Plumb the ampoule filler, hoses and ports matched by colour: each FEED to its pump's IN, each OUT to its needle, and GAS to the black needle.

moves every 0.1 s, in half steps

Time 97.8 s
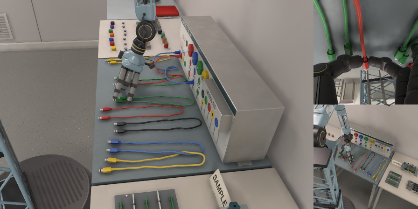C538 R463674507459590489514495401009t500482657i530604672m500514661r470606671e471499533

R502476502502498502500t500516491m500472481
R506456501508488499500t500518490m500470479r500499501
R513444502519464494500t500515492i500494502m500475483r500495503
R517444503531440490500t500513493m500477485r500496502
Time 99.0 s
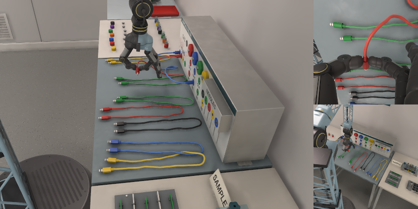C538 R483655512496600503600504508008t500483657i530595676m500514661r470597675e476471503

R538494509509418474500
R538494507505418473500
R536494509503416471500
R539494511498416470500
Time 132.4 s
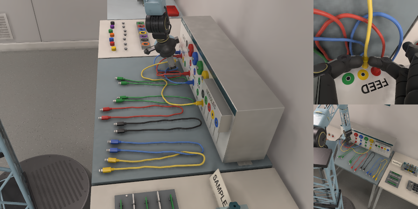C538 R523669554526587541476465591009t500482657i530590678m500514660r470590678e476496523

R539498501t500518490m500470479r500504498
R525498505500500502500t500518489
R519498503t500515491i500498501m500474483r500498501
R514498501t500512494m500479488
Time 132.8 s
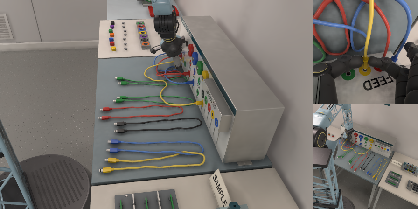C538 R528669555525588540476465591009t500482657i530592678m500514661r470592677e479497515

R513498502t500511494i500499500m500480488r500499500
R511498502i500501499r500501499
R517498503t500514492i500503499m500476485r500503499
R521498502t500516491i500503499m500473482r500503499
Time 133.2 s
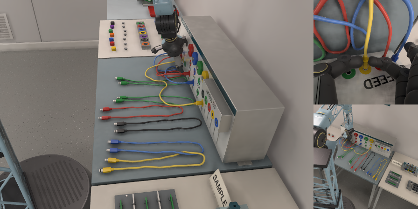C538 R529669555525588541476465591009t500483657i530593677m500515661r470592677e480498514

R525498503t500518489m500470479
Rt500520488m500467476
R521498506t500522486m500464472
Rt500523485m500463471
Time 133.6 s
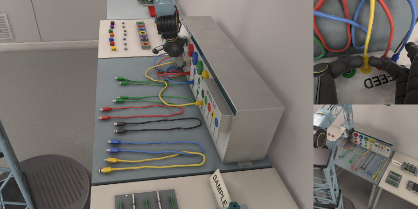C538 R530669555525588541474465590008t500483657i530594677m500515661r470593677e480498513

hold
R519498505i500501499r500502499
R515498503t500518489i500507496m500469478r500506497
R509498502t500507496i500517491m500485491r500520489
R505500503t500499500i500527483m500500498r500522488
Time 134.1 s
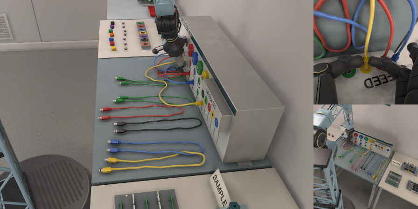C538 R530669555525588541474465590008t500483657i530601673m500515661r470598674e480498514

R500500502t500497501i500521487m500503500r500525484
R490500500i500515489m500503500r500517487
R479502498t500498501i500507494
R476502502502502491500t500498501
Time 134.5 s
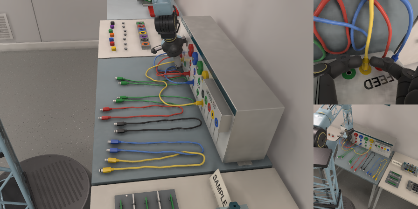C538 R528669555525588541476465591014t500481658i530624658m500518660r470622659e479497515

R483502509505504481500t500499500r500504497
R490500512502504479500i500503497m500499500
Rt500501500i500504496r500503498
hold
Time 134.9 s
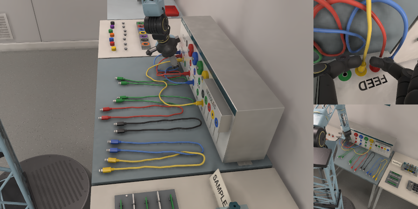C538 R526669556536584542474466590014t500480658i530622660m500518660r470625656e473499530

hold
Ri500503497
hold
hold
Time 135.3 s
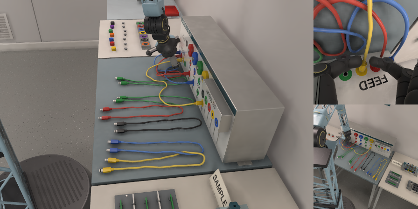C538 R526669556536584542474466590013t500481658i530621660m500517660r470624658e473499530

hold
R498500500i500503497
hold
hold
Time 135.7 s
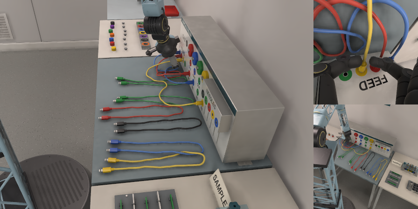C538 R525669556536584542474466590013t500481658i530620661m500517660r470624658e473499531

Ri500503497
Rt500501500i500505496m500498500
R502502500t500505500m500495500
R502504502m500495500
R502504502t500505500m500495500
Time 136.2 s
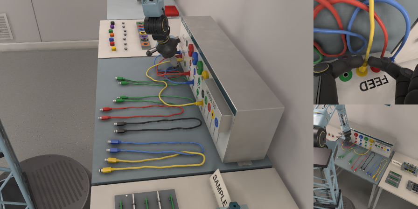C538 R526669556536584542474466590005t500484658i530623659m500513660r470624658e473499531

R502502502t500499500m500495500
R504496499t500499499m500499499
R506494497t500502498i500501499m500496497r500499500
R510494498t500505498i500497502m500493496r500496503
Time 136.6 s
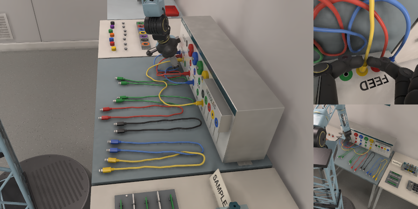C538 R526669556536584542474466590004t500484657i530622659m500512660r470622660e473499530

R514496501t500506498i500493506m500492496r500492506
R519494505i500491507r500493506
R526492507i500493505r500495504
R532492508i500494504r500497502
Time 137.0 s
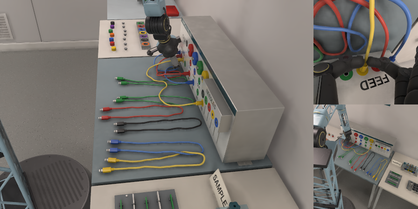C538 R527669556535584541475466591003t500485657i530611668m500511659r470612668e473499529

R538492509i500494504r500497502
R536492508i500493504
R534490510r500497502
R524494508i500495503
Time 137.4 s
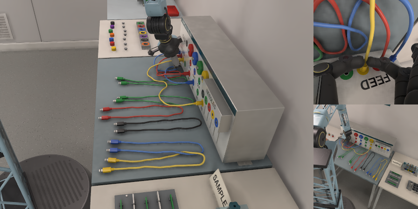C538 R528669556535584541475466591002t500485657i530604672m500511659r470608670e474499528

R511496504t500504499i500495503
R502498502i500495502
R498498500
hold
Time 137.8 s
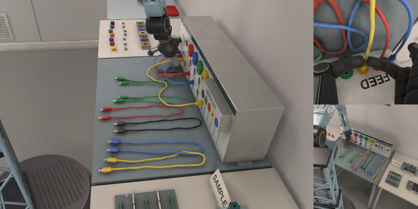C538 R528669556536584542475466590003t500485657i530599675m500511660r470607671e473499529

R500500500t500504498i500496502m500494497
hold
Rt500502499i500499500m500497498r500501499
Ri500504498r500503498
Rt500499500i500510495m500500499r500506496
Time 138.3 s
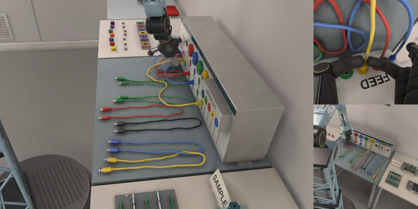C538 R528669556536584542474466590003t500485657i530597675m500512660r470607671e473499529

Rt500494500i500517490m500506500r500511492
Rt500490501i500520487m500511500r500513490
Rt500490502i500516489m500511501r500511490
Rt500494500i500513490r500508493
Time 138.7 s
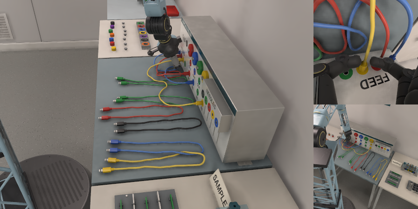C538 R527669556536584542474466590020t500477658i530617663m500520660r470621661e473499529

Rr500504496
Rm500501500r500503497
Rr500505496
hold
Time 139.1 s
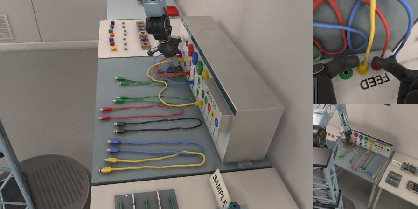C538 R527669556536584542474466590025t500475657i530624657m500523660r470620661e473499529

R498498498
R493486493
R483472487
R460456481
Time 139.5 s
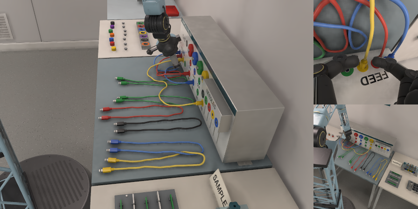C538 R526666555536584542474466590025t500474658i530624657m500523660r470623658e473496529

R437446479502502502500
R423450482507522515500
R422464486511544535500
R433478488515560546500
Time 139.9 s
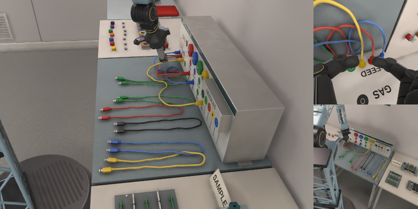C538 R510656551533586540494460591025t500474658i530624657m500523660r470623658e470482527

R444486486514568550500
R450494485512572553500
R455498486510574551500
R460502483507576550500
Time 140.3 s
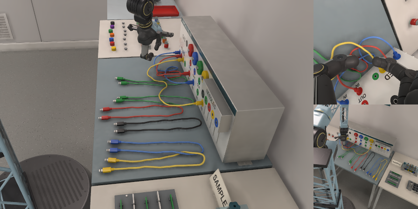C538 R498654548520592534555461574026t500474658i530624657m500523660r470623658e476476508

R462502483505578548500
R462504483503578546500
R464506482498576545500
R466510482496576543500
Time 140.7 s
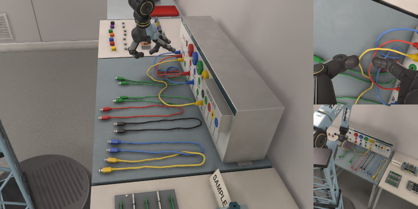C538 R490655544505596527596488526026t500474658i530624657m500523660r470623658e480477495

R468510482492578542500
R468510480489578541500
R466510480485578537500
R468510480480578536500
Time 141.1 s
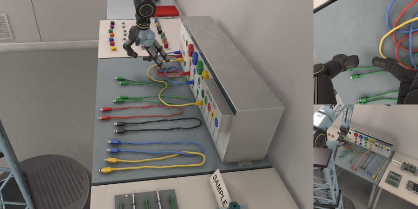C538 R482657539489597521592517466026t500474658i530624657m500523660r470623658e480478496

R468510480478578535500
R465512478476576533500
R463512476473576531500
R463512476469576530500
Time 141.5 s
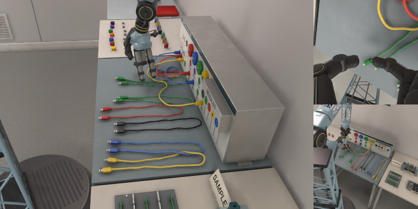C538 R474660534475596514549526417026t500474658i530624657m500523660r470623658e478480507

R461514475467574529500
R459516475464570525500
R456514474466562523500e480524565
R463512476473548517500e486522545
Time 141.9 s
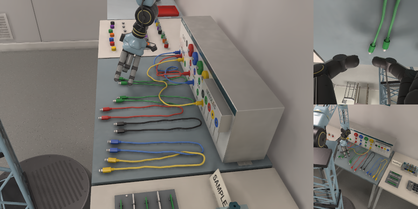C538 R465663528462592508495506400026t500474658i530624657m500523660r470623658e474485522

R472510481480532512500
R484504489489516506500
hold
hold
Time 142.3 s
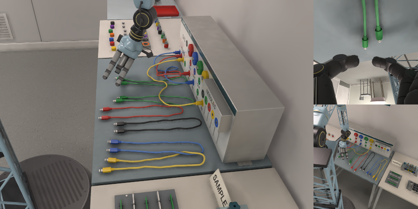C538 R460664526458590505479496402026t500474658i530624657m500523660r470623658e472487526

hold
R500500502500500500500
R498502502
R492514501500498500500
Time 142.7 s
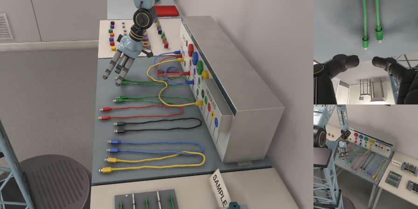C538 R460664526458590505479496402026t500474658i530624657m500523660r470623658e472487527

R486528501500496500500
R480542504500494500500
R480550504500492500500
R486546503
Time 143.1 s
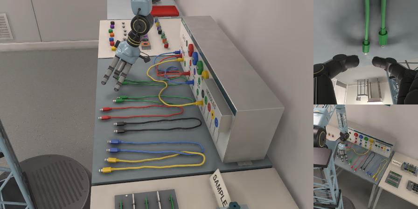C538 R457673526457590503483496402026t500474658i530624657m500523660r470623658e473495529

R498536500500498500500
R512524498
R521514494
R526506495
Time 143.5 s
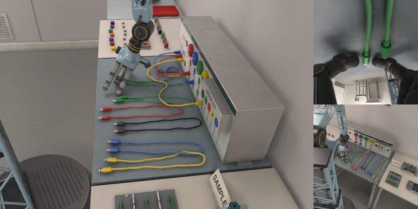C538 R458678526457590503484495401025t500475657i530625656m500523660r470623658e474501529

R524502496
R518502497
Rt500499501
hold
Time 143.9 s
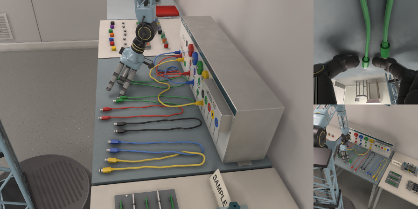C538 R462678525457590503484495401025t500475657i530625656m500523660r470623658e474502529

hold
Rt500502501m500497500r500501498
R500504500502502502500t500504501m500495500
Rm500495500
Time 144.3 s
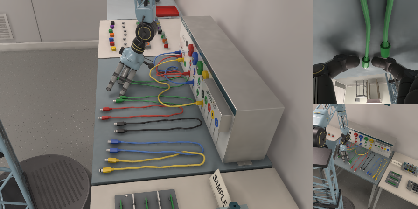C538 R462678526457590503484495401023t500476657i530626656m500522660r470622659e474502528

Rt500504501m500495500
R500504498500500500500m500495500
Rt500503501m500495500
R498504498m500498500
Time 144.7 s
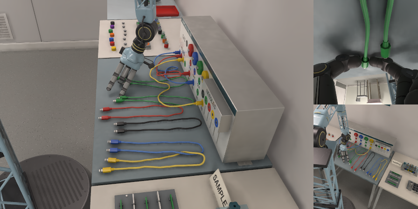C538 R462678526457590503483495402013t500480658i530626656m500516661r470619662e474502528

Rt500502498i500497502m500493496r500505496
R498500498t500511493i500493506m500479486r500502498
R498492498t500519488i500493506m500468476r500498502
R498482500t500521486i500493506m500467474r500493505
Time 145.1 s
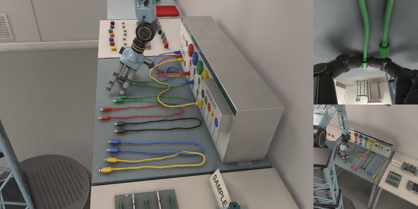C538 R462678525457590503483495402010t500481657i530623658m500514659r470619662e474501529

R500476500t500522486i500492506m500466474r500493506
R500482500t500520488i500492506m500469478r500492506
Rt500517491i500492506m500473483r500492505
Rt500513493i500492505m500477486r500492505
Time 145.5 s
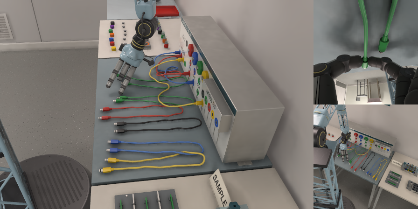C538 R462674525457590503483496402009t500482657i530613666m500514660r470610669e474498528

Rt500510495i500492505m500482490r500493504
Ri500492505r500493504
R500498500i500492505
R502482498i500492505
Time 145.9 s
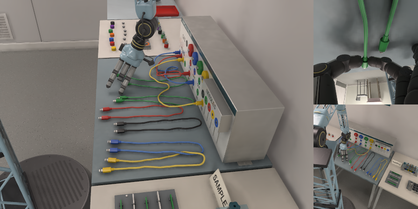C538 R462674525457590503483496402009t500481657i530604672m500514660r470601674e474498528

R506460497502496500500i500491504
R511442492513476492500
R518436486525450483500
R530444478531432480500t500512493i500499501m500479487
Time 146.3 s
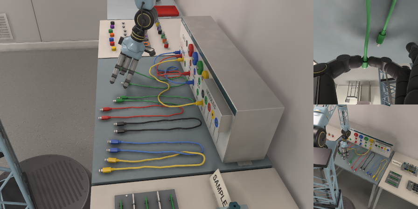C538 R464663524462592505502506400009t500481657i530595676m500514660r470600675e474485521

R541460470530424478500t500515491m500475484
R545474469530420476500t500517490m500472481
R545484469528420474500t500519488m500469478
R543490470523420473500t500521486m500466474
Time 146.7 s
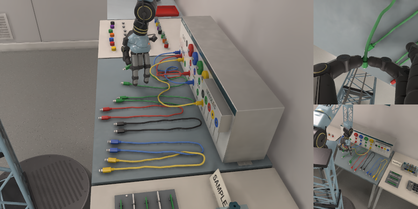C538 R474657517476597508560521423009t500481657i530595676m500514660r470600675e477475502

R542492472520420474500t500522485m500465472
R542494472517418472500
R540494472515418471500
R540494472511418470500
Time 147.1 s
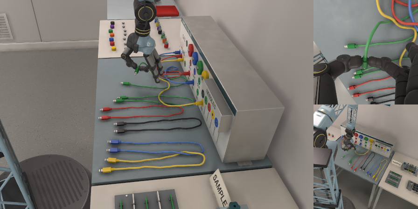C538 R484655511491599511597511477009t500481657i530595676m500514660r470600675e479473488

R538496473507418470500
R538496475502418469500
R540494472500418467500
R540494472498418468500
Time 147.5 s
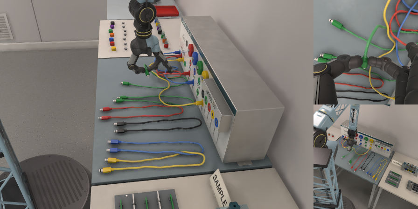C538 R493654505507599514591488540009t500482657i530595676m500514660r470600675e479471484

R540496472494420469500e493498540
R541496470490420467500e491502569
R542496472487420466500e490510579
R547498469483422465500e489524594
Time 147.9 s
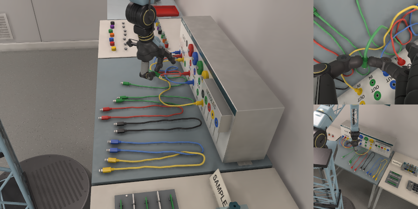C538 R502653499522596517545474585009t500482657i530595676m500514660r470600675e478472494

R552504464479422463500e490540600
R558514463477424462500e494562597
R566526459475428464500
R569544456481452475500
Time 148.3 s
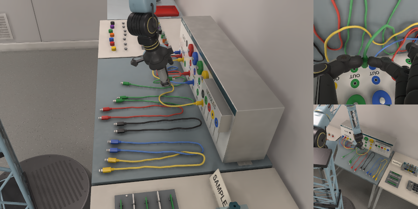C538 R515656491536591520483485597009t500482657i530595676m500514660r470600675e477484512

R570558460
R555556467
R537544479500502498500
R517524491
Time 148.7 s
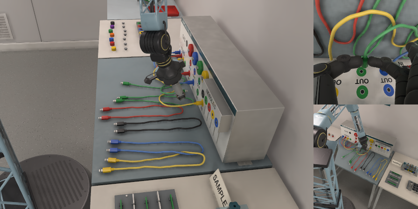C538 R527667484539590520475489596009t500482657i530595676m500514660r470600675e482497508

hold
Ri500499500m500466473
Rt500519488i500496501m500470478r500498501
Rt500516490i500493503m500474482r500495502
